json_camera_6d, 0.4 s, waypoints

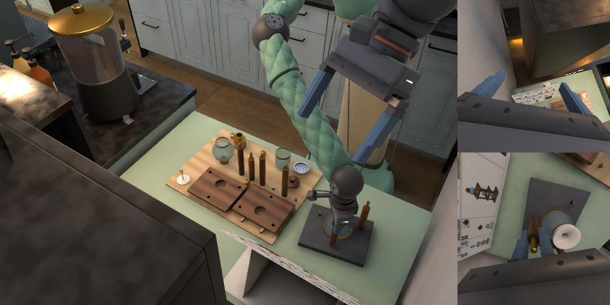R 324 222 1194, 7 69 72, -1 -72 70, 20. L 147 -31 562, -44 82 37, -49 -56 67, 110. Camera 1164, -7 -69 -72
{"right": {"position": [0.324, 0.222, 1.194], "rotation": [-0.998, 0.054, 0.044, -0.008, -0.718, 0.696], "gripper": 0.020}, "left": {"position": [0.147, -0.031, 0.562], "rotation": [-0.758, -0.109, -0.643, -0.486, -0.564, 0.668], "gripper": 0.110}}

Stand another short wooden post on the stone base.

{"right": {"position": [0.325, 0.227, 1.199], "rotation": [-0.998, 0.053, 0.043, -0.009, -0.718, 0.696], "gripper": 0.000}, "left": {"position": [0.147, -0.031, 0.562], "rotation": [-0.758, -0.109, -0.643, -0.485, -0.565, 0.667], "gripper": 0.110}}
